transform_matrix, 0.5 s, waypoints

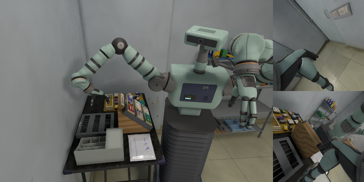R 162 -578 255, 0 0 -100, -49 87 0, 81, tips 13 -10 103, 18 88 105, 3 89 105. L 535 -5 502, 0 0 -100, -100 0 0, 81, tips 13 10 103, 18 -89 104, 3 -90 105. Base. Camera 956 -258 783, -88 -10 -47, -12 99 1
right matrix: -0.873 -0.488 -0.003 0.162 -0.488 0.873 0.002 -0.578 0.002 0.003 -1.000 0.255; gripper: 0.081; thumb: 0.013 -0.010 0.103; index: 0.018 0.088 0.105; middle: 0.003 0.089 0.105
left matrix: 0.000 -1.000 -0.002 0.535 -1.000 0.000 -0.002 -0.005 0.002 0.002 -1.000 0.502; gripper: 0.081; thumb: 0.013 0.010 0.103; index: 0.018 -0.089 0.104; middle: 0.003 -0.090 0.105
base: 0.000 0.000 0.000

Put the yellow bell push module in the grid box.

right matrix: -0.990 0.143 0.003 0.060 0.143 0.990 0.002 -0.633 -0.003 0.002 -1.000 0.195; gripper: 0.050; thumb: 0.013 0.009 0.105; index: 0.018 0.072 0.106; middle: 0.003 0.075 0.105
left matrix: 0.000 -1.000 -0.002 0.534 -1.000 0.000 -0.001 -0.007 0.001 0.002 -1.000 0.502
base: 0.000 0.000 0.001
